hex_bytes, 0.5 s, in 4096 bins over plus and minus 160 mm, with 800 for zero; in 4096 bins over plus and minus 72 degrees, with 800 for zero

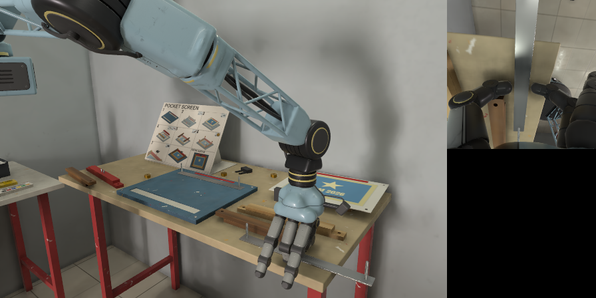R 166 426 667, 0 100 0, -60 0 -80, 34, tips 0 -30 158, 30 125 157, 0 28 161, -30 125 157. Camera 433, -1 25 97, 100 2 0

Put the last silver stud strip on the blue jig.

807802827800800800C62800800800800800800800800800800800800
